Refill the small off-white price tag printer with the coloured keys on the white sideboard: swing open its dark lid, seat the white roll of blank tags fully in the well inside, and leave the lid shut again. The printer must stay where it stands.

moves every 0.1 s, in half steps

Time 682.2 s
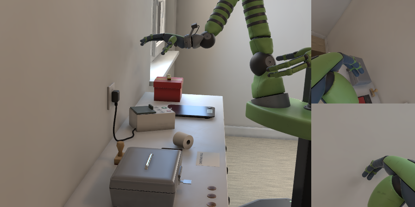C514 R499563740425532442435476572118t515472641i523610644m506610644e610489798 L594555588415532542539484591118t515527641i523390644m506390644e715490642

R502498502 L502498502
Li499500500m500502500
R502498502 Li497500500m499521499
Li495500500m498554481
Li494500500m500567457
Li495500500m502549443
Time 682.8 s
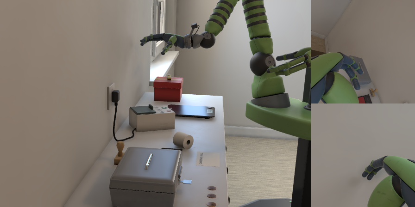C514 R499563740425532442435476572118t515472641i523610644m506610644e610489798 L594555588415532542539484591095t515528641i518390644m504445623e715490642

L502498500
hold
Lm500501494
hold
Ri499500500m500498500
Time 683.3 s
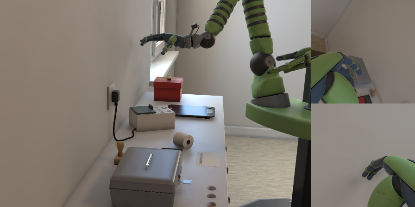C514 R499563740425532442435476572118t515472641i523610644m506610644e610489798 L594555588415532542539484591085t515528641i515390644m506466581e715490642

Ri497500500m499475497
Ri495500500m498442479
Ri494500500m500432451
Ri495500500m502454449
Rm502483463
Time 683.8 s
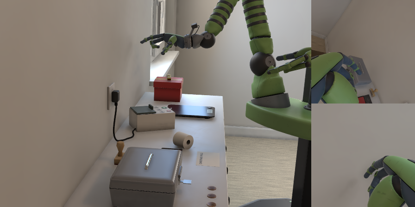C514 R499563740425532442435476572086t515472641i516610644m506537598e610489798 L594555588415532542539484591085t515528641i515390644m506467581e715490642

Rm501496484
Rm500499493
Rt500501500i500499500 Lt500499500i500501500
R502504494t500506502i500494500 L495502508498502500500t500494502i500506500
R503512484502500498500t500511502i500488500m500500499 L483508517498504500500t500489502i500512500
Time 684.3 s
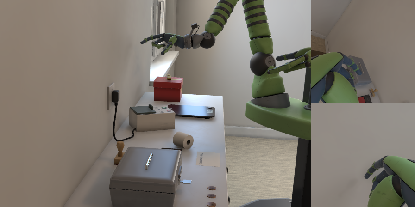C514 R499563740425532442435476572081t515475642i515608644m506533582e610489798 L594555588415532542539484591081t515525642i515392644m506467581e715490642

R504526464502498494500t500511504i500488500 L462516536496510498500t500489504i500512500
R505540448503498490500t500512501i500488500 L443526552494516498500t500488501i500512500
R508552433505496486500t500509499i500488500 L424534569490520497500t500491499i500512500
R513558425507496486500t500505498i500488500 L413540578490524497500t500495498i500512500
R517562425507496486500t500505500i500490500 L405544584488524495500t500495500i500512500
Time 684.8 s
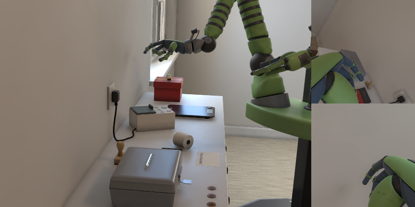C514 R500572730428539442432479570054t515491643i515587644m506533581e600490793 L582560598421536550549488587054t515509643i515413644m506467581e707491638

R523564424505496486500t500506501i500495500 L405544586488526495500t500494501i500512500
R526566428505498484500i500497500 L403544588488526497500i500512500
R532566430505496484500t500507499 L405544588488526497500t500493499i500512500
R536566432507496484500t500498499i500498500 L403544588488526497500t500494501i500512500
R540566433507496486500t500503501i500492499m500500498 L403544588488526497500t500490502i500512500
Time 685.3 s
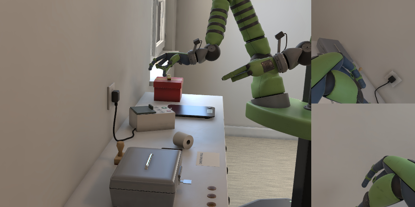C514 R506586714435549442428484568046t515497644i515581644m506533581e587493783 L562571617432543560564493577038t515502645i515432644m506466581e690494631

R540566437507496486500i499500500m501500500 L403544588488526497500t500488502i500505500
R542564441505498486500t500506502i500497500 L403544588488524497500t499489501i500504500
R537554452505498488500t499502500i500504501m500500501 L403542588488524497500t499490500
R532542462503498490500i500503500 L403542588488524497500t499489500
R519526477 L403542588488526497500t499488500
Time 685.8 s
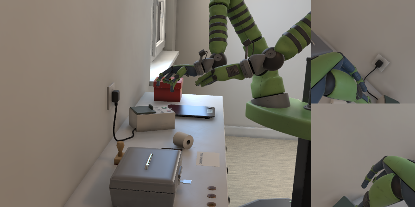C514 R514599703440558444426488566042t515500645i515580644m507534580e578497772 L542580635446550567577497564020t516487646i515439644m506465580e670501629

R511512489 L403542588488526497500t499498500i500503499m500501499
Rt500501500 L403542590488526497500t499499501i500504499m500501497
L403544588488524497500t499500500i499500500m500501501
L403544588488524497500t499494500i500502499m501501500
L401542588490524497500m501501497
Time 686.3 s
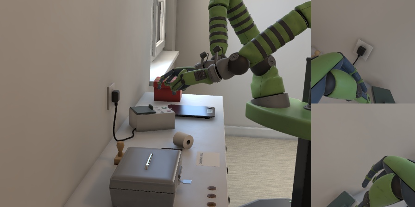C514 R515601701442558444425489566043t515500645i515582644m507534580e577497770 L522590654460558572587499549014t516482647i515441643m506466580e648511631

L405540586490524497500m500500496
R502498500 L411538582490522497500i500501500m500500496
L428532569490520497500t499500500i500498501m500501502
L445524551492514498500t499500499i500496501
L468514532t499500500
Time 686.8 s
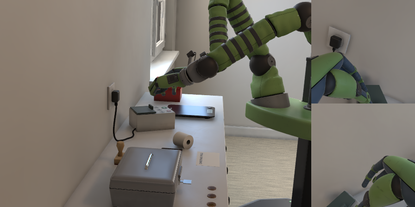C514 R515601701442558444425489566043t515500645i515582644m507534580e577497770 L505599669474564573594500534012t516480647i515441643m506465579e629522643

L485506515498504500500t499499499m500501502
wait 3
Lm500501501
hold
hold
R504496500 L504496500m500501501
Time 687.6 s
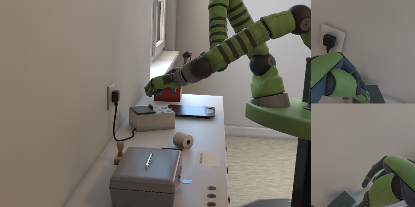C514 R515601701442558444425489566043t515500645i515582644m507534580e577497770 L503600671475564572595500532010t517477647i515439644m506466581e627523644

hold
hold
L504496500
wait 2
R500500500 L502500502m500500501
R488506497 L501508510500494500500
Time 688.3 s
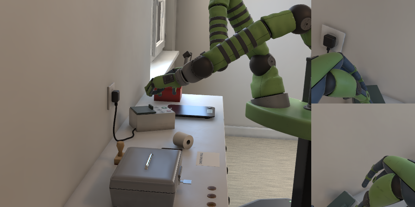C514 R515601701442558444425489565043t515500645i515582644m507534580e577497770 L503600671475564572595500532010t517477647i515439644m506466581e627523644

R472514494 L497520520500488502500t499502498
R447528487500498500500 L494532532500482502500e495512490
R429538484 L490540537500480502500e493522478
R419542483502498500500 L492544537500482500500e489526481
R419544485 L494544530500484500500m500501501e486522495
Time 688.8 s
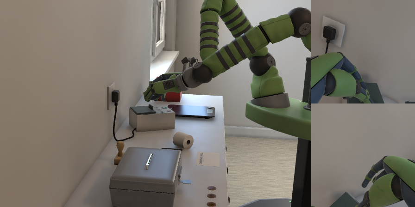C514 R502608699442559443425489565043t515500645i515582644m507534580e569502767 L501607678466564569590500543007t517474646i515439644m506465582e626526642

R437544488 L497538522e483514515
R460546496500500500500 L499534516500494500500
R484544503 L501530510
R498540504 L500526504t499498498i500501500
R504534506 L502516500t499495498i500504500
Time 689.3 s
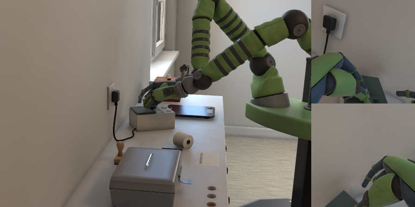C514 R495616698443559443424489565043t519500645i515582644m507534581e561509762 L500614680464564568588500547003t517470646i515439644m506466582e623528646

R506536506 Lt498500498
R506532504t493500500 Lt498503499i500504500
Rt491499500 Li500505500
hold
Rt485499500 Li500505500m500500499
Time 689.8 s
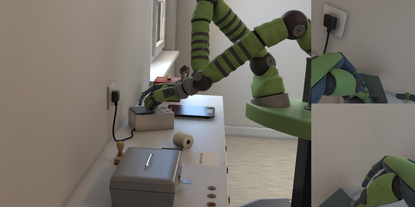C514 R496619698443558442425491565043t529500645i515582644m507534581e559511762 L500615680464564568588500547000t517469646i516445644m506466582e622528646

R504518502t482500499 Lt499487499i501510496m500500498
Rt480500499 Lt500472496i502523489m500500496
R504518502t478500499 Lt501457491i504533480m501500496
Rt477500499 Lt502459491m501500496
L500498500t503458490i506535480m500500496
L500494500t503460490m500500496
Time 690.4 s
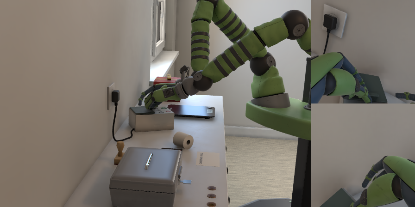C514 R496618698443557441425492565044t527499645i515582644m507534581e559511762 L500614680464564568588501547000t516464646i516446644m506465580e622528647

Rt478501499 L500490502502500498500m500500496
L498486500502500496500
L496482500504500494500e502500494
L494478498503500492500e496488530
L494472498505500490500e492480561
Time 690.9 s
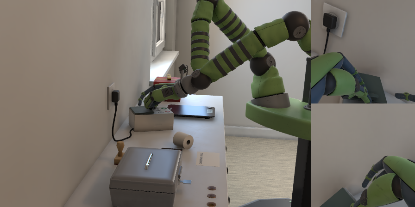C514 R495618698443557441425492566044t526499645i515582644m507534581e559511762 L500614680466565568588497547000t515464646i515446644m506465579e622529646

L492468498507500486500e490482567
L494476496509500477500e483490579
L490478495510500471500t504462490i505537478m500500496e475504586
L484472493512500465500t504466492i505533481
R506518504 L481470491512500463500t503470494i504530484
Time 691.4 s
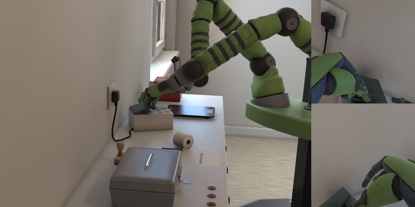C514 R495618698443557441425492566044t526499645i515582644m507534581e559511762 L498608679476564573587481546000t517463646i515446644m506465577e619527661

R504502500 L479474491513500459500t502476496i503526487m501500496
R502482494 L479478491514500461500t501484498i502518492m500500497
R500472494 L486484495510498471500t499494499i499507497m500500499
R502470496t481502498 L494490498505498484500t498500500i497500500m500500502
R496472502504498504500 Lt499500500i499499500
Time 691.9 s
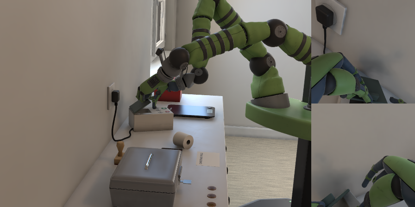C514 R495615697443559443425491565043t510499644i515582644m506534581e562508763 L495604678491563577579457543000t518465646i516444645m506465576e612538668

R490474503500498506500 Lt499501500i499499499m500500501
R482480499498498508500t498501500 Lt499502500i499498499
R478488495495500508500t505500501 Lt499506501i500496500
R478494493495500508500t507500501 Lt498516501i500490500m500500502
R480494493493500508500t506500500 L502496500500500502500t497523500i500487500
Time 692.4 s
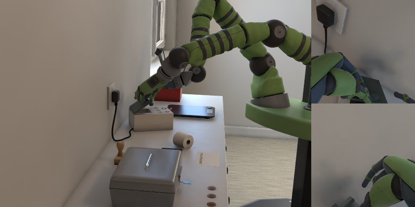C514 R491611697441555441425489565043t512500645i515582644m506534581e562508764 L495604678492563578579457544004t517471647i515438644m506466577e612538668

R486494495494500506500t503500500 L506492496498502506500t498516500i500492500m500500503
R490492495494500506500 L507486490497502512500t498507500i500498500
R492486495 L513478479495502520500i500502500
R490480493496502504500 L518470471492504529500m501500502
R489474489494508506500 L523460456490504535500
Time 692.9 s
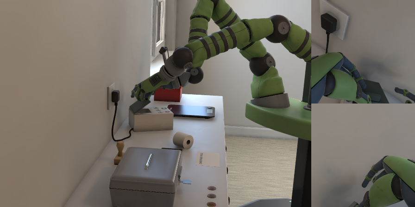C514 R488609695439551439425488565043t515499645i515582644m506534581e561509763 L495602676486563576583465544021t516485647i515432644m506467579e615532665

R491472483494516506500t500501500 L526452442486506539500
R496472474495524508500 L525448420488506535500
R498470468495532508500 L524444406490508529500e538470430
R500472464495538508500 L524444394493508522500e530486432
R498476462495542508500 L521444392495508520500
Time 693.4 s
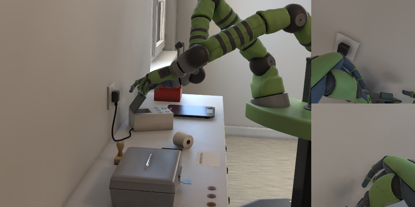C514 R485603691427545449438487577043t515500645i515582644m506534581e560511756 L499591660475565572590489541021t517485647i515432644m507467580e624523652

R492478460495540508500 L521444390495508518500
R488482461495536510500 L521444390495508518500t498501499m500499502
R484486467497528508500 L522446394495508516500
R486492475498520508500t500499500i500501500 L520450403495508516500
R509490491 L517458421495506512500
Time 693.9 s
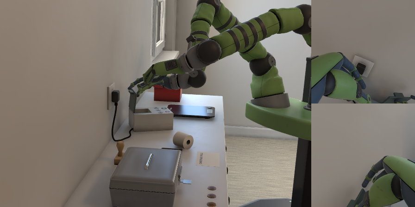C514 R482600685414539467459487590043t515500645i515582644m506534581e558517743 L503580637471564571593502536021t517485647i515432644m506466580e630523639

R540490504t500498500i500502500e504498496 L512468441497506510500
R582490505500500498500t500496499i500504500 L508482467
R614492493502498496500 L505490486
R622500460503496492500 Lt499501499
R616504431505494488500
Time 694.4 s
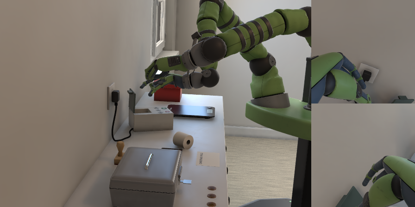C514 R497599683414540468460487591049t515496644i515586644m507534581e562514741 L505576629470564571594507534020t517485647i515432644m506466580e631524635

R602510405507492486500
R596514394507492484500 L502500500
R591516390507492484500
R591516388507492484500e518528427
R589516388507490484500e518532427
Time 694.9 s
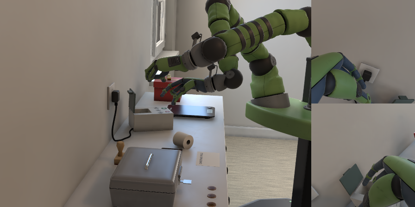C514 R518602662421551466454487588049t515496644i515586644m507534581e567517727 L505577629470564571594507534019t517483647i515432644m506466581e631525635

R589516388507490484500
R589516388507490484500
R587514390507490486500
R576512405505492488500
R562510426503494490500
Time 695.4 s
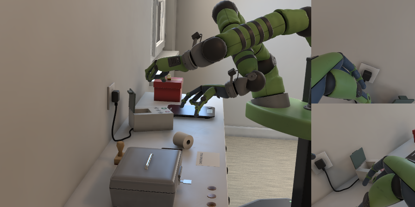C514 R536606639429561464447488584049t515496644i515586644m507534581e573523712 L505577629470564571594507534019t517483647i515432644m506466581e631524635

R539506455
hold
R506500496500498498500
hold
Lm500500502
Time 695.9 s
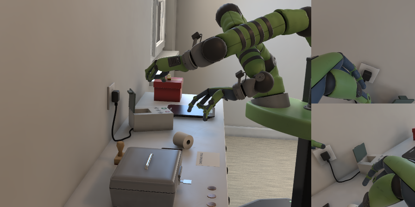C514 R541607633432564463445489583049t515496644i515586644m507534581e575525708 L505577629470564571594507534019t517483647i515432644m506466581e631524635

hold
hold
hold
R498498504 L500498504
L500498506
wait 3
R494508494
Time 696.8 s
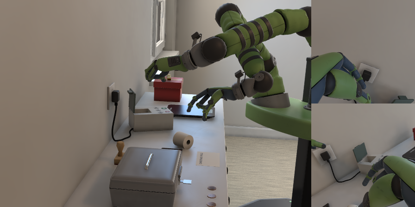C514 R541607633432564463445489583049t515496644i515586644m507534581e575525709 L504577630470564571594507534019t517483647i515432644m506466581e631524635

R483518485
R470536472500500502500
R462548464
R462554466
R466554472
